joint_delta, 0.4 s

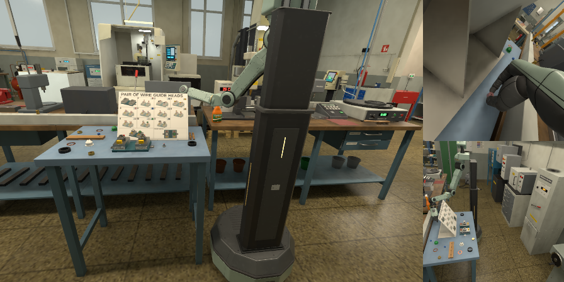R joints -53 30 69 27 -73 -48, 391 577 895, 0 0 -100, -15 99 0, 2, tips 20 40 149, 22 69 150, 8 53 79, -13 50 70. Torso joints 733. Base. Camera -1010 499 1320, 92 -16 -37, -15 -99 5

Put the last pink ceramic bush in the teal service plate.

R507559512526404553498t500505499i501495499m500500500r500500500 B500500500
